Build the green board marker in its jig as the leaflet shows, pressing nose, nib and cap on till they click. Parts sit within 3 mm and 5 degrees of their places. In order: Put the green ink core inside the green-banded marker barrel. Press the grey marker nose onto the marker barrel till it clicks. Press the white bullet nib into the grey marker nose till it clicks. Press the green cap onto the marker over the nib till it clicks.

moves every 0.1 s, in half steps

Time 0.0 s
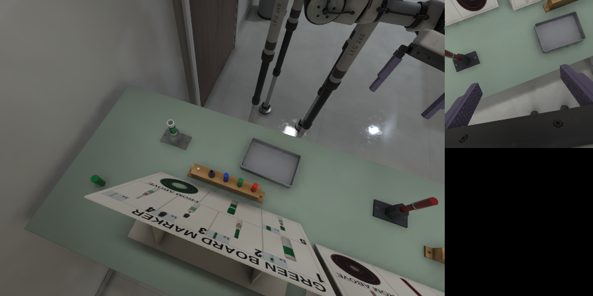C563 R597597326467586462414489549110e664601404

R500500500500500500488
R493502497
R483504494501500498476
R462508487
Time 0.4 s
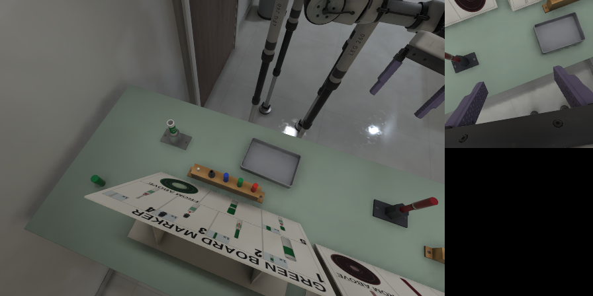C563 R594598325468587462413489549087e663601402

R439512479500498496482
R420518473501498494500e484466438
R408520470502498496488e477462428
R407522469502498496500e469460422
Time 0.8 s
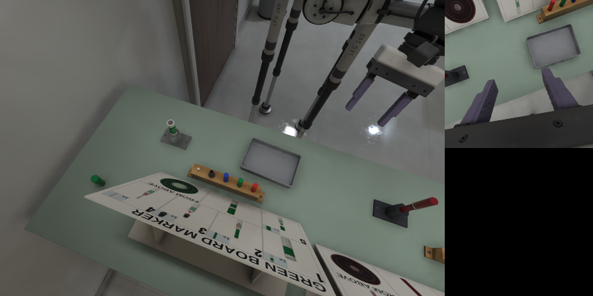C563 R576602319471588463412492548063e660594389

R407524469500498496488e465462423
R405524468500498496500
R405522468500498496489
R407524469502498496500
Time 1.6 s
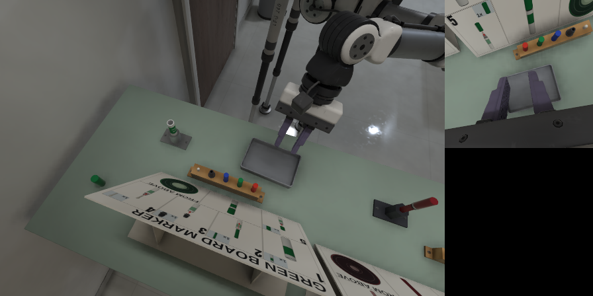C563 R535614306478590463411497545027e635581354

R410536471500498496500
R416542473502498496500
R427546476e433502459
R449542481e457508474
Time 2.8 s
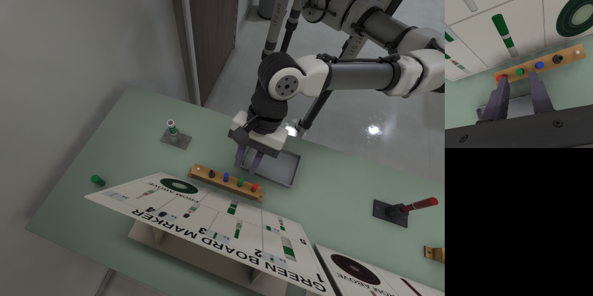C563 R516627300482591463410500544027e615583340

R497520492
R495536487
R493550486
R495550487
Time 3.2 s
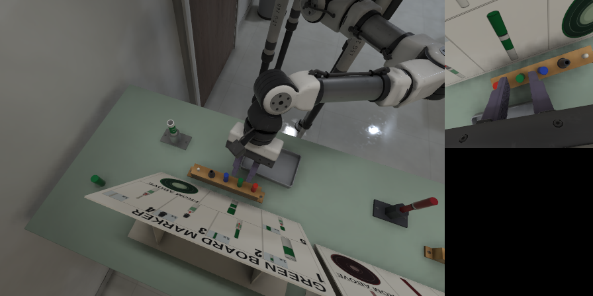C563 R515635297482591463410500544027e614587339

R496542489500500500492
R498530495
R499520497
R500510500
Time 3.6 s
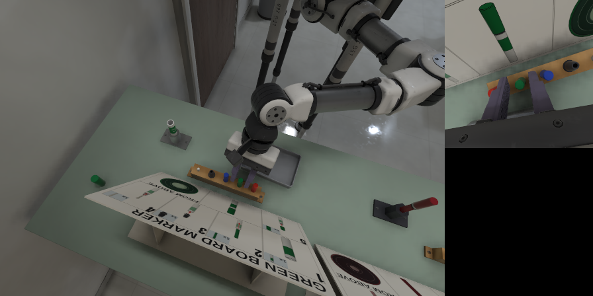C563 R514641296482591463410500545024e613591338

hold
hold
R500500500500500500490
hold
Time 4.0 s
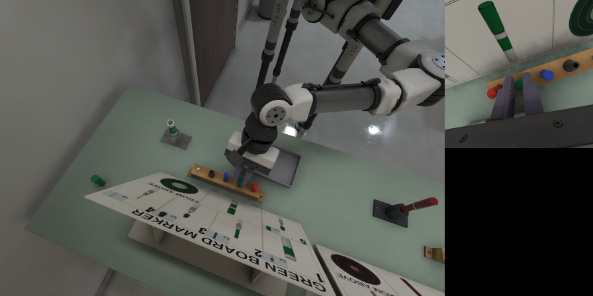C563 R514641296482591463410500545012e613591338

hold
hold
R500492500e502490501
R500482500e497482501
R500470500
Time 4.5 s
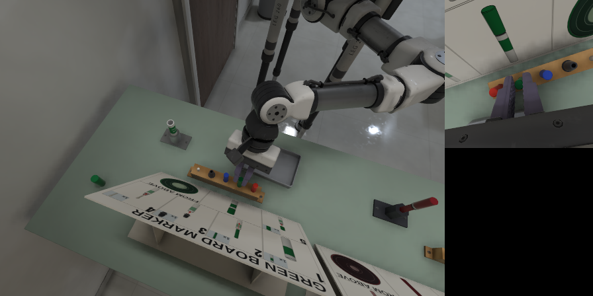C563 R514639296482591463410500544012e613589339

R500462500
R500452500
R499448502
R488440512
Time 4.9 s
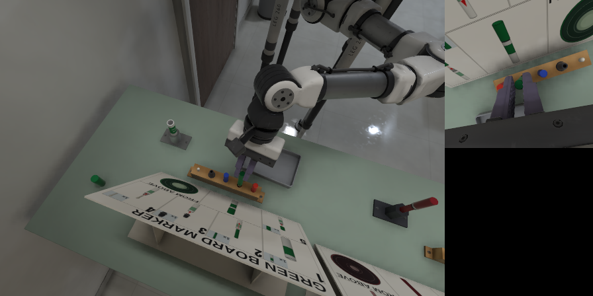C563 R514628296482591463410500544012e613585339

R476436524e479460497
R459442543e466458493
R446454557500502500500e457466489
R440466561500514500500e457478489
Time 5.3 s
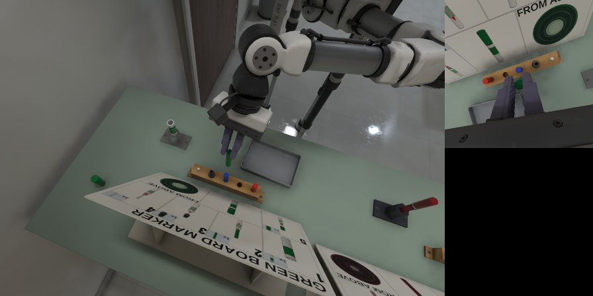C563 R504616306481591463411500546012e606577338

R441474559500528500500e463488490
R439480562500534500500e461494489
R433482566500534500500e455494488
R432484568502534501500e448494490
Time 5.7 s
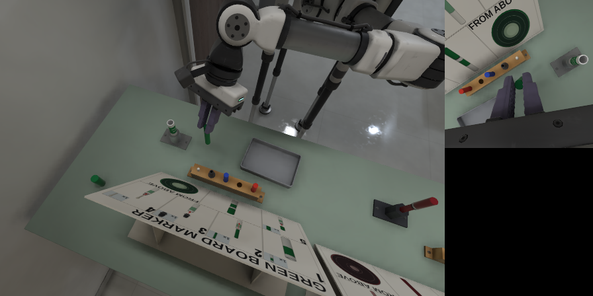C563 R490612320473591469425500566012e597575335

R435486567502532501500e449496490
R438492564500528500500e447496491
R439496562500522500500e444496492
R443504558500512500500e443496494
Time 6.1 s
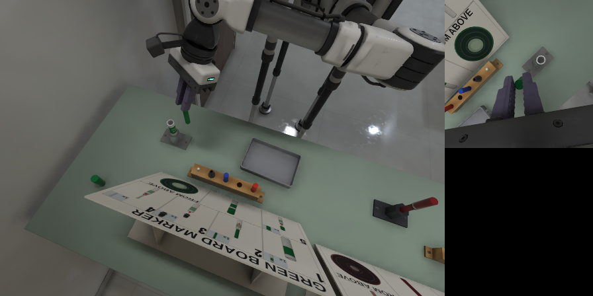C563 R476610334468591475439500579012e585573333

R448512551e444494497
R467518535e461500498
R484520517e481506498
R495514506e496506498
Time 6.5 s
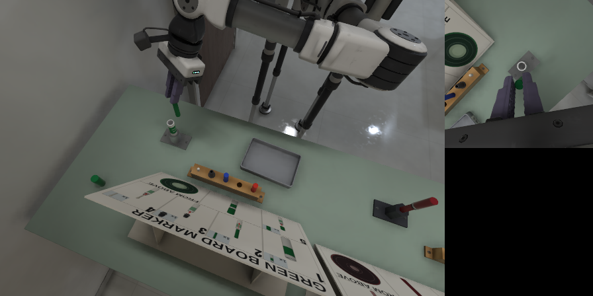C563 R470614341468591475439500580012e576573333

Re503502499
hold
hold
R494500495
R487502490
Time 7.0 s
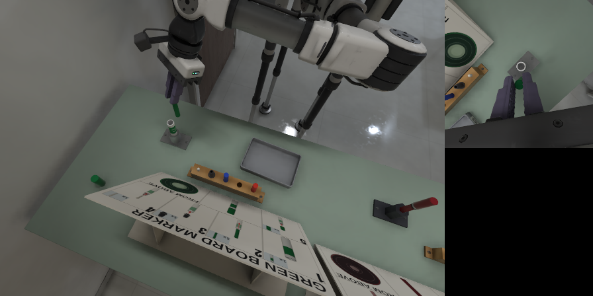C563 R470614341467591475439500580012e576574333

R482504487
R478506486
R480510487
R485512489
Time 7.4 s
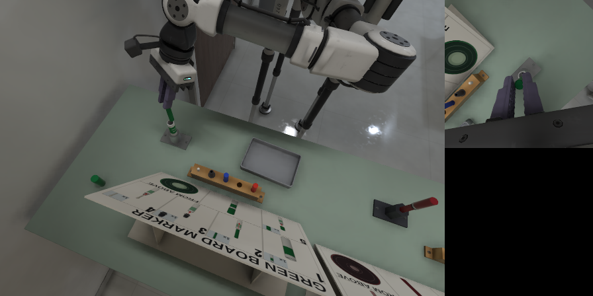C563 R465616338468591475439500580012e572575332

R492514494
R498516499
R500524500
R500532500e503510497
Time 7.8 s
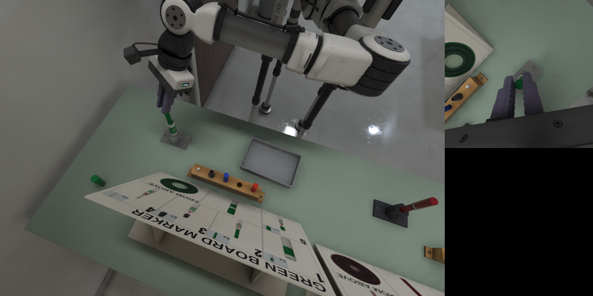C563 R464620337467591475439500580012e571577332

R500540500e503512497
R500546500e504520495
R500548500e504522495
R500544500
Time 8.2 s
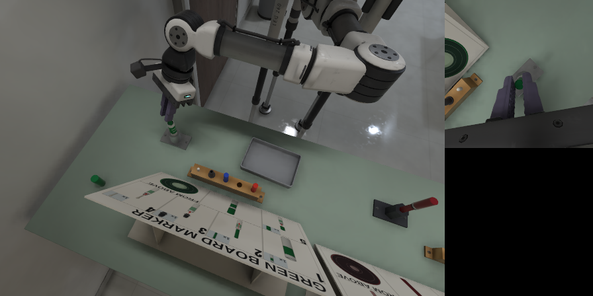C563 R464629337467591475440500580012e572581331

R501534503
R499522502
hold
hold
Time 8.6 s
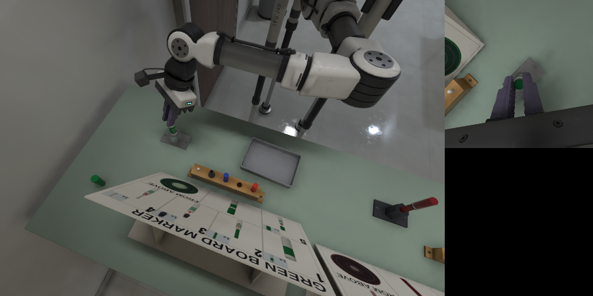C563 R464635337468591475439500580012e572583331

hold
hold
R500500500500500500514
hold
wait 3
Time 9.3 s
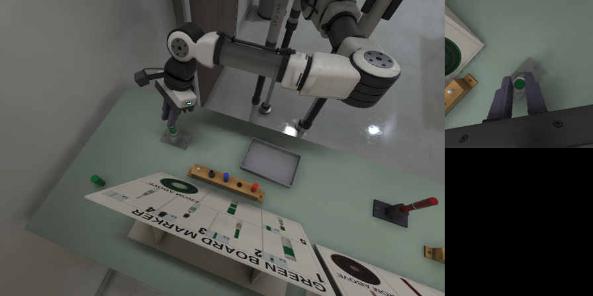C563 R464635337468591475439500580025e572583331

hold
hold
hold
hold
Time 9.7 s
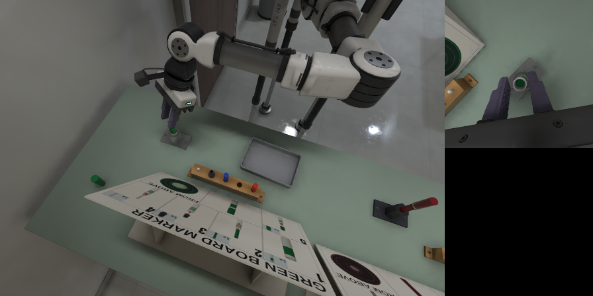C563 R464635337468591475439500580026e572583331

hold
hold
R500494500
R503488497
R512486488
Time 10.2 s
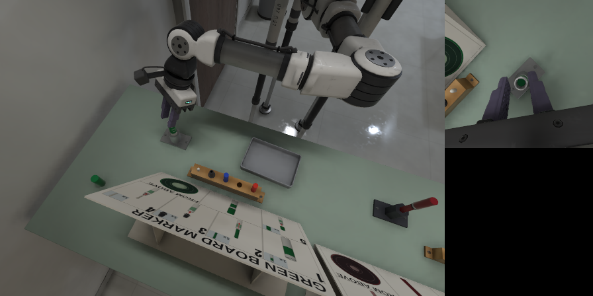C563 R465633336467591475440500580026e572583331

R524486476
R541492457500494500500
R555498441500486500500e558500502
R565504433500478500500e559498505
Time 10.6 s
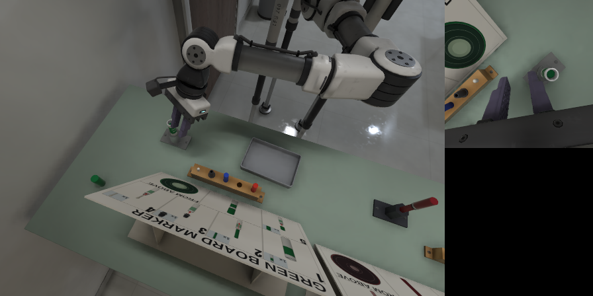C563 R475632326469591473434500575026e581583331

R569508430500470500500e558500507
R569512430500466500500e551500508
R565516433500466500500e545506507
R561520438500478500500e547510508
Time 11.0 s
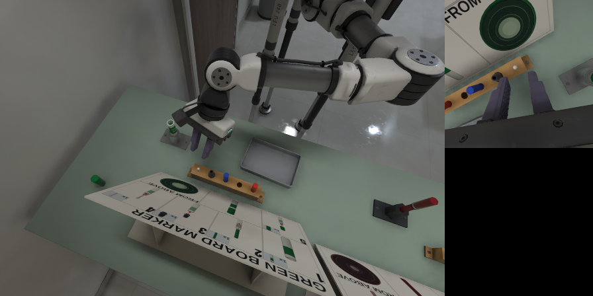C563 R489634311476591466418500558026e593583333

R553528445e544514509
R536528464e534516507
R516524483
R505514494
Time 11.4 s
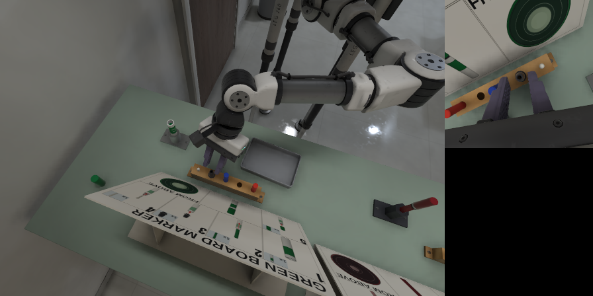C563 R496640304477591466418500557026e600587334

hold
hold
hold
R496508498
R494518495
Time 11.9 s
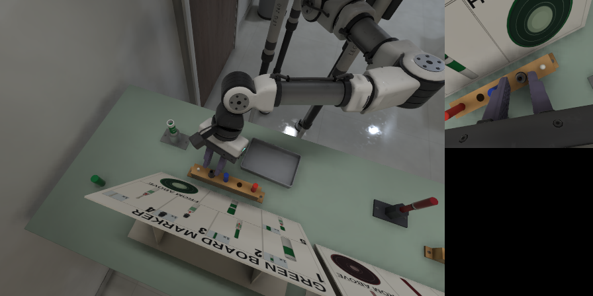C563 R496641304477591466418500557026e600587334

R494528493
R496534494500500500497
R499530497
R500520500
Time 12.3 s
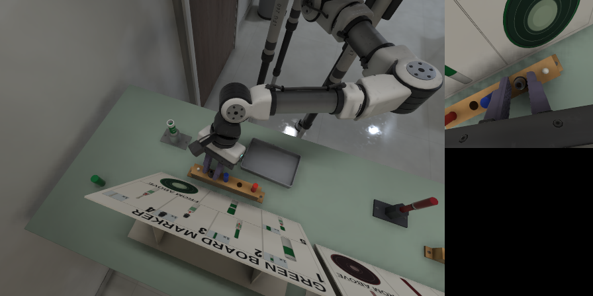C563 R495648303477591466418500557023e599591333

R499510502
R499504502
hold
R500500500500500500477
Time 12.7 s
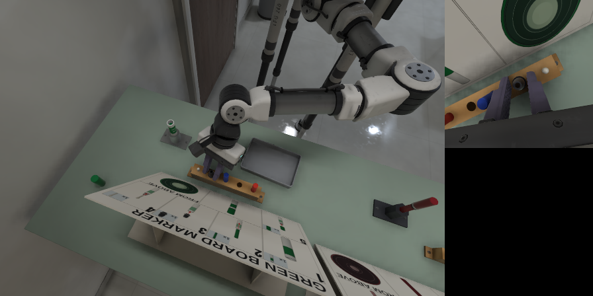C563 R495649303477591466418500557017e599592333

hold
hold
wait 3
R500494500
R500486500
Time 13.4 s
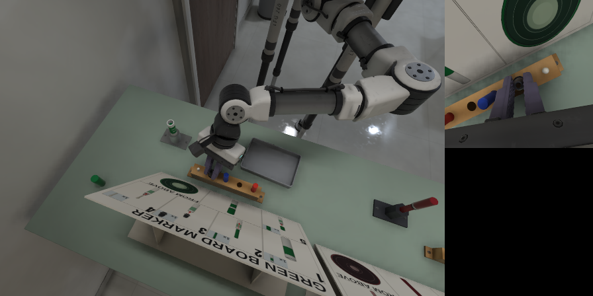C563 R495648303477591466418500557014e599592333

R500480500
R499474502
R495464511
R485456524e489470500
